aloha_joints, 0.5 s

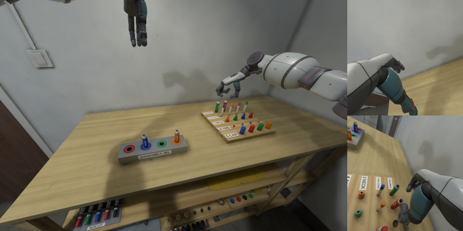R joints -42 110 84 60 122 -76 -57, 778 -664 962, -1 1 -100, 70 71 0, 25, tips 24 27 133, 25 90 135, 9 54 92. L joints 148 6 -71 69 70 -100 58, 819 -144 1275, 0 0 -100, -100 0 0, 119, tips 22 14 152, 30 -130 154, 6 -130 154. Torso joints 288. Base. Camera 258 -37 1261, 78 -35 -52, -41 -91 0
[2.584, 0.109, -1.234, 1.199, 1.215, -1.753, 1.014, 1.00, 0.022, 0.014, 0.152, 0.030, -0.130, 0.154, 0.006, -0.130, 0.154, -0.735, 1.912, 1.468, 1.055, 2.129, -1.334, -1.001, 0.21, 0.024, 0.027, 0.133, 0.025, 0.090, 0.135, 0.009, 0.054, 0.092, 0.288, 0.000, 0.000, 0.000]

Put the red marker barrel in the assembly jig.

[2.584, 0.109, -1.234, 1.198, 1.216, -1.753, 1.013, 1.00, 0.022, 0.014, 0.152, 0.030, -0.130, 0.154, 0.006, -0.130, 0.154, -0.746, 1.913, 1.459, 1.051, 2.128, -1.316, -1.013, 0.21, 0.024, 0.026, 0.133, 0.025, 0.090, 0.135, 0.009, 0.054, 0.092, 0.288, 0.000, 0.000, 0.000]
